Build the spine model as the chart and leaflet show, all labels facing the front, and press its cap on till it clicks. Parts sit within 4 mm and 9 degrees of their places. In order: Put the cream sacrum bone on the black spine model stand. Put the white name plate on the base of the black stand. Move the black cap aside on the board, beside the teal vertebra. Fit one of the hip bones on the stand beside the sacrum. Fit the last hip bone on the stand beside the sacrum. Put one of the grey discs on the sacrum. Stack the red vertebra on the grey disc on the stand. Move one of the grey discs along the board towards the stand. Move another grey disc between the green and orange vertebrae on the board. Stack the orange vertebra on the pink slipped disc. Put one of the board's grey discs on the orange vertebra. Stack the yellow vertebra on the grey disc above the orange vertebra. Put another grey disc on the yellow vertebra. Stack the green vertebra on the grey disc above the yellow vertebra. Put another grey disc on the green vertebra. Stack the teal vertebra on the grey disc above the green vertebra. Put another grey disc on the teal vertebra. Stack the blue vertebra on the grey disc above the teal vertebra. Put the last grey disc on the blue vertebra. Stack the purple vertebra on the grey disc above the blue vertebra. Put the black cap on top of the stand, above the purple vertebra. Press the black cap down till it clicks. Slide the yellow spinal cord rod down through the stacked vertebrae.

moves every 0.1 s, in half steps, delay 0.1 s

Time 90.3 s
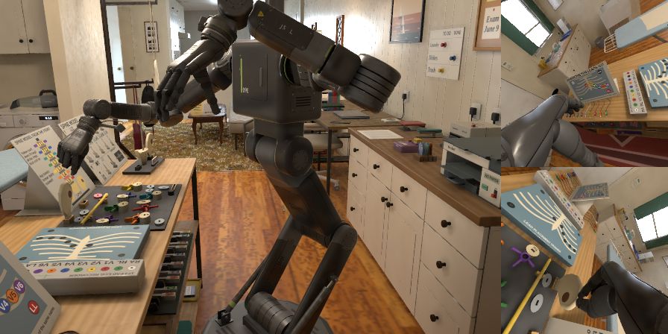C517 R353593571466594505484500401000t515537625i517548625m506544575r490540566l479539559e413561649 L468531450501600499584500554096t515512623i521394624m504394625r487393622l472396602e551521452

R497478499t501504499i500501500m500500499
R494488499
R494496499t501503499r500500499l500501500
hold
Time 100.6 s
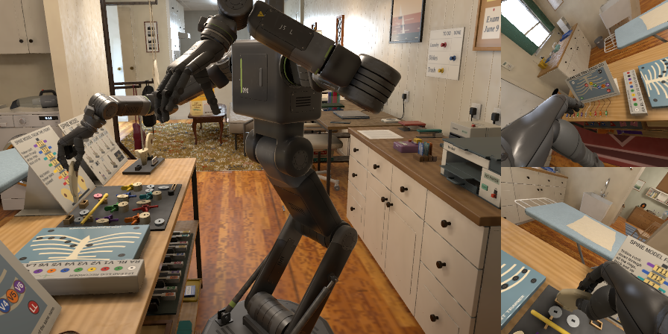C517 R357590572504597475402500482005t515535624i524553626m506555625r490542556l478542551e411549660 L468531450501600499584500553096t515512623i521394624m504394625r487393622l472396602e551521452

R553488587499450498500
R554492589499448498500
R554494589501444497500
R550492587499444498500
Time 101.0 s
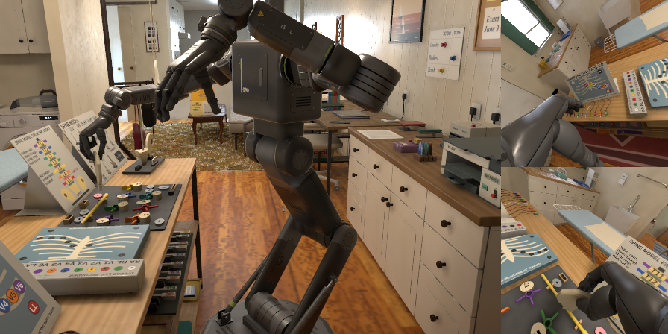C517 R370587592514597478415500448005t515535624i524553626m506555625r490542556l478542551e420536681 L468531451501600499584500554096t515512623i521394624m504394625r487393622l472396602e551521452

R545492586499446498500
R540494582499448498500
R538496583500446500500
R535496583498446501500
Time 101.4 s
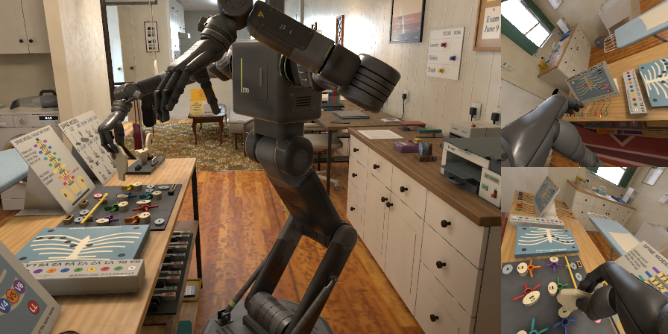C517 R382585613522597487446501416005t515535624i524553626m506555625r490542556l478542551e428521692 L468531451501600499584500554096t515512623i521394624m504394625r487393622l472396602e551521452

R539498587497442499500
R539498592499440498500
R541500594499440498500
R539500595499438498500i496485494r500501499
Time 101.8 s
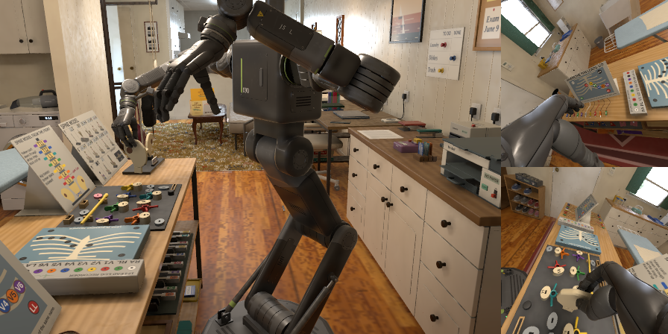C517 R393585633526597496485500401005t515535624i524553625m506555625r490542556l478542551e433511696 L468531451501600499584500554096t515512623i521394624m504394625r487393622l472396602e551521452

R536502597499438498500
R534504598500440500500
R535504600500442500500
R534504598502442499500
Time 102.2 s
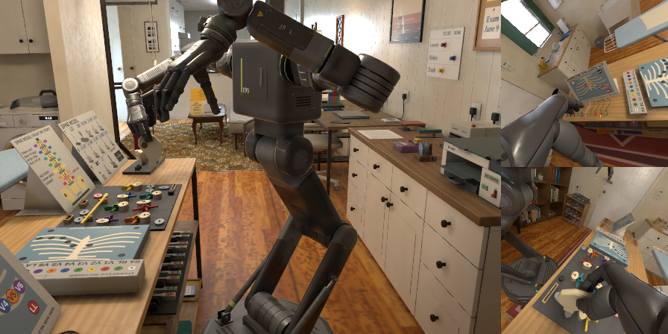C517 R400585652525597505523500403005t514535624i522554626m506555625r490543556l478542551e436506697 L467531451501600499584500554096t515512623i521394624m504394625r487393622l472396602e551521452

R532506602502444499500
R532508602502446499500
R532506602502448499500
R531506598502452499500
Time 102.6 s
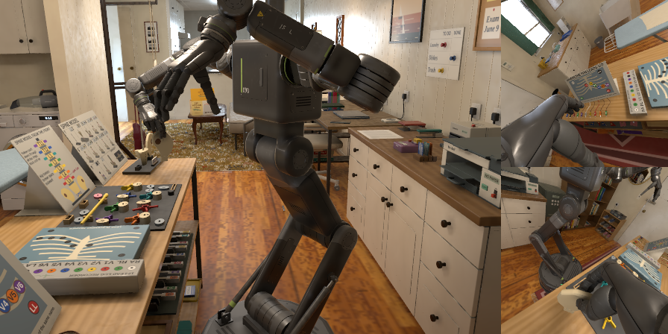C517 R408586674521597515559500419005t514535624i522554626m506555625r490543556l478542551e438502698 L468531451501600499584500554096t515512623i521394624m504394625r487393622l472396602e551521452

R530506589502458499500
R524504576502464499500
R516502555502474499500
R508504536502484499500
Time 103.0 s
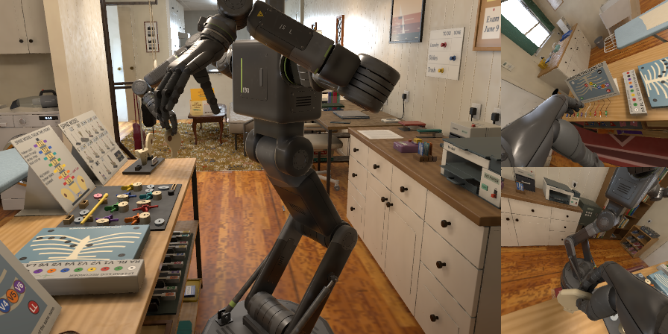C517 R415586693516597520580500440005t514535624i522554626m506555625r490543556l478542551e441498698 L468531451501600499584500554096t515512623i521394624m504394625r487393622l472396602e551521452

R503504518502492499500i498484492m499490495
R497502507
R496502501500498500500
Ri496486494
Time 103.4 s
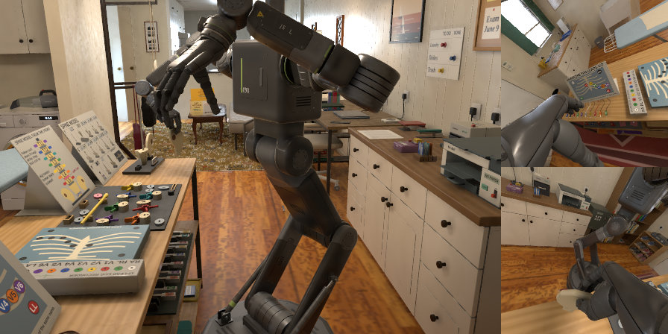C517 R416587696515597521582500443005t514534624i525552625m505555625r490543556l478542551e441498698 L467531451501600499584500554096t515512623i521394624m504394625r487393622l472396602e551522452

hold
R496500498
B499499501
B495495509
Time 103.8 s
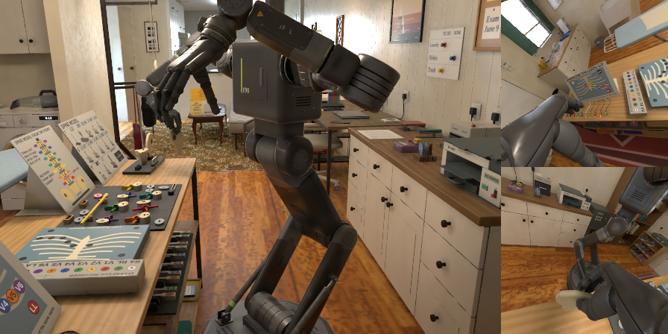C517 R416587696515597521582500443004t514534624i527552625m505555625r490543556l478542551e441497699 L467531451501600499584500554096t515512623i521394624m504394625r487393622l472396602e551521452

B489488522
Rt506526490 B481479536
B475471548
B469465558
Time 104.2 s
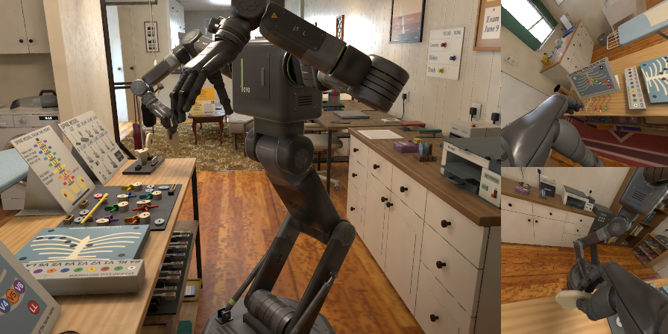C517 R407586697512597523588500452005t515534625i527552625m505555625r490543556l478542551e431497702 L483532457501600499579499562096t515512623i521394624m504394625r487393622l472396602e566521468

B466460566
R492504498i493486493 B464458571
B465455576
B468456574
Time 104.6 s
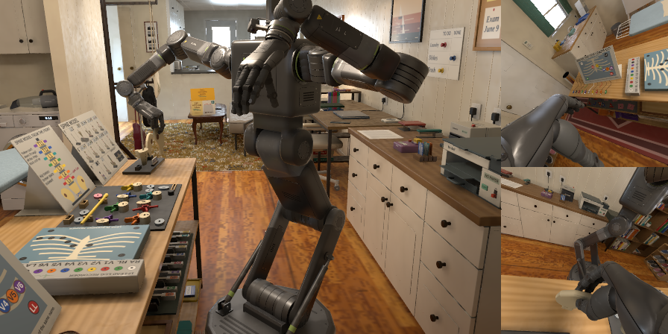C517 R392586695508596525595500469005t514534625i523553626m505555625r490543556l478542551e411498707 L510533473501600500566499575096t515512623i521394624m504394625r487393622l472396602e591521506

B470458568
B470464558
Rt505525490i499482492m500492496 B473470549
B479479537
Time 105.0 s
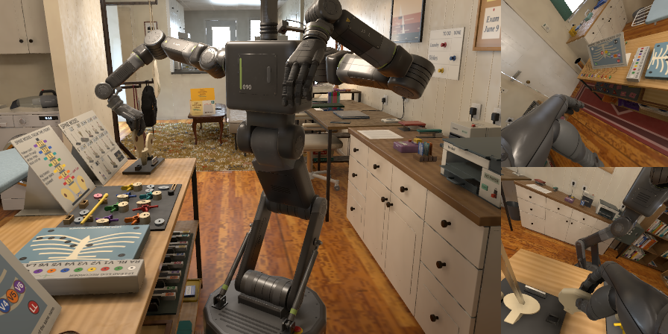C517 R368589696504597524599499490005t515535625i521554626m505554625r490543556l478542551e390498707 L531528506502600497549502587096t515512623i521394624m504394625r487393622l472396602e605520543

B487489522
B495497508
hold
hold
